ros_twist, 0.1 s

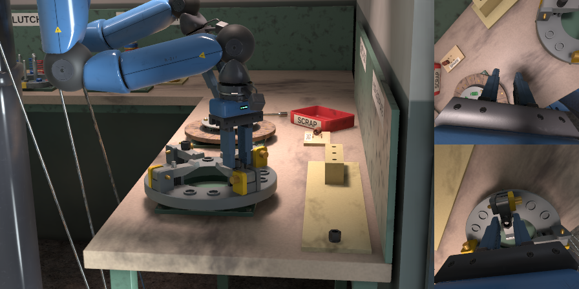R 387 -268 107, 0 0 -100, -87 -49 0, 28. L 400 66 177, 38 -18 -91, -85 -45 -27, 30. Base. Camera 228 -1557 511, 9 96 -28, 99 -10 -2

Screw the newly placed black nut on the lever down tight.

right_twist: {linear: {x: 0.005, y: -0.001, z: -0.002}, angular: {x: 0.00, y: 0.00, z: 0.14}}
right_gripper: {position: 0.000}
left_twist: {linear: {x: 0.000, y: 0.000, z: 0.000}, angular: {x: 0.00, y: 0.00, z: 0.00}}
left_gripper: {position: 0.030}
cmd_vel: {linear: {x: 0.000, y: 0.000}, angular: {z: 0.00}}
